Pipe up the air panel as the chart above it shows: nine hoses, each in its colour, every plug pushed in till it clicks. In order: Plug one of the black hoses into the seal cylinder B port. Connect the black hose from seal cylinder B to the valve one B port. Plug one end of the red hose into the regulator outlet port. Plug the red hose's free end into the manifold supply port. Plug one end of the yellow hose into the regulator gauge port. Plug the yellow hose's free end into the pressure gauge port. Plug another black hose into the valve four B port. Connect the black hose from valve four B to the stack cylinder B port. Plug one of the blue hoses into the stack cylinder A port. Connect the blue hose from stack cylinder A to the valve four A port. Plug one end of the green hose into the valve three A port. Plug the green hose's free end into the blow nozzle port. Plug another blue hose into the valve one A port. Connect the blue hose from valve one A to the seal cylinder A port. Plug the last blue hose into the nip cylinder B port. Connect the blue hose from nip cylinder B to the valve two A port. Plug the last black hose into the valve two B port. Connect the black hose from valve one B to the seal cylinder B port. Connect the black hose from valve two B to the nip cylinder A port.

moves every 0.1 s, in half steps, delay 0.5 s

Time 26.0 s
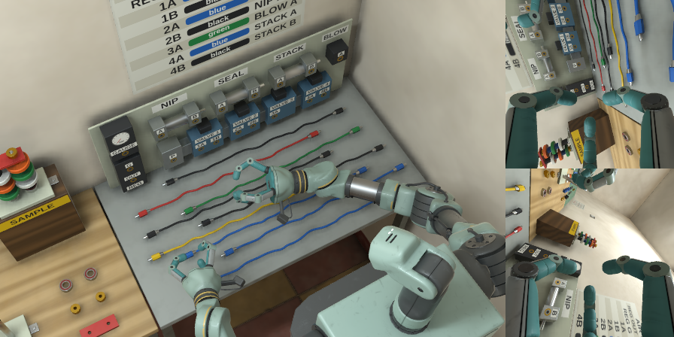C560 R488883463402490485509401508041t500471632i525514632m476514632e608873441 L462902427476537589542587475041t500529633i525486633m475486633e507897313

hold
hold
hold
hold
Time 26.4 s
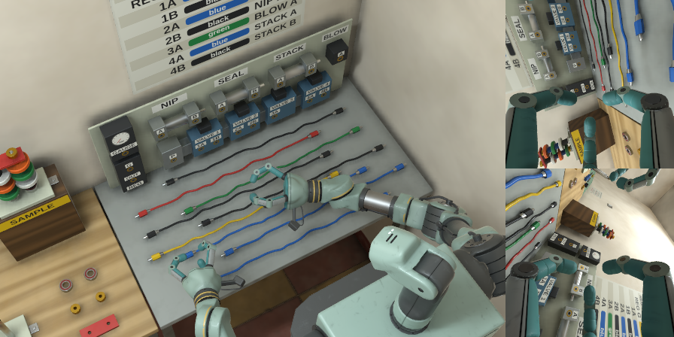C560 R497897468400496499504400506041t500471632i525514632m476514632e614878435 L462902427476537589542587475041t500529633i525486633m475486633e507897313

hold
R497494497
hold
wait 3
R500496497500502500500
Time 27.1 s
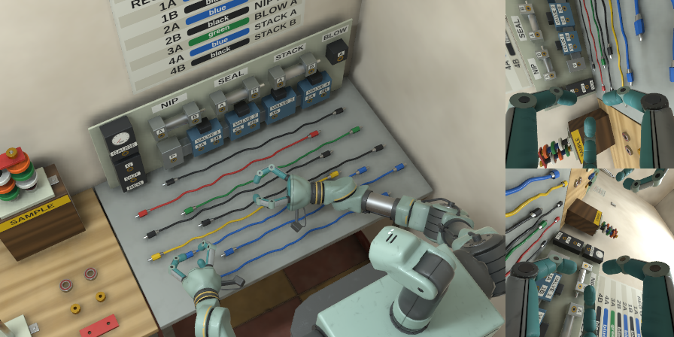C560 R499900470400498501502400505041t500471632i525514632m476514632e615878435 L462902427476537589542587475041t500529633i525486633m475486633e507897313

R500492500500504503500
R498486504500510506500
R498476513498518510500
R500466521496528511500
R506458529493536514500e503528461
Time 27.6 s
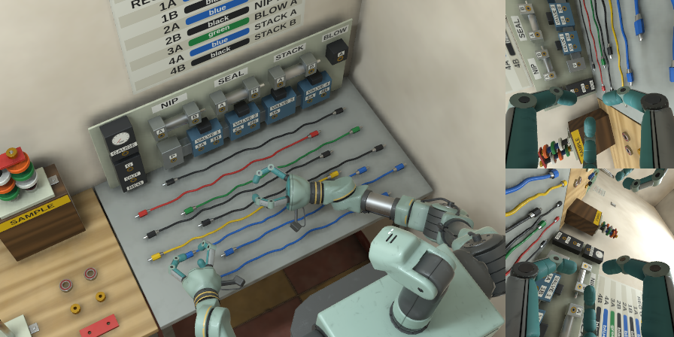C560 R498899469400498501502400505041t500471632i525514632m476514632e615878435 L462902427476537589542587475041t500529633i525486633m475486633e507897313

R517456538489544512500e505532451
R532458544485550510500e508536441
R550466550480554507500e507540428
R568478552476556502500
